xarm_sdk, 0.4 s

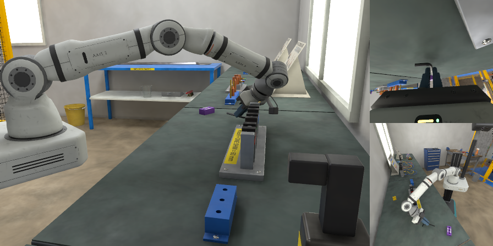R 716 -207 31, 5 71 -70, -100 7 0, 6. Base. Camera -192 -951 323, 63 73 -27, 75 -66 -2
arm.set_servo_cartesian([716.4, -207.2, 31.4, 179.9, 45.4, -94.2])
arm.set_gripper_position(47)
base.move(0.0, 0.0, 0.0)

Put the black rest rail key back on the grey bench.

arm.set_servo_cartesian([716.3, -207.1, 14.8, 179.8, 45.3, -94.4])
arm.set_gripper_position(0)
base.move(-0.1, 0.0, 0.0)
